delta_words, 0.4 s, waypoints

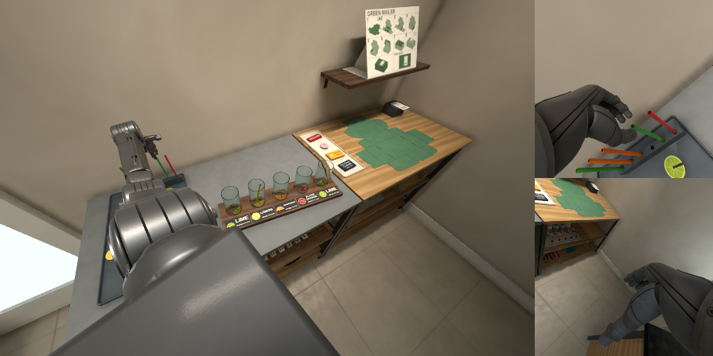R 508 275 -161, 0 100 0, 76 0 64, 81, tips 13 -10 103, 18 89 104, 3 90 105, -11 90 102, -24 88 86. L -499 519 603, 0 100 0, 44 0 -90, 17, tips 13 -24 105, 20 -54 106, 5 -55 106, -8 -34 55, -18 -33 50. Base. Head 50 48. Camera 1585, 0 74 67, 100 0 0

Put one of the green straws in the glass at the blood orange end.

R right 0 tipaway 0 L down 28 close 16t500492500i500511500m500509500r500500500l500500500 B500500500
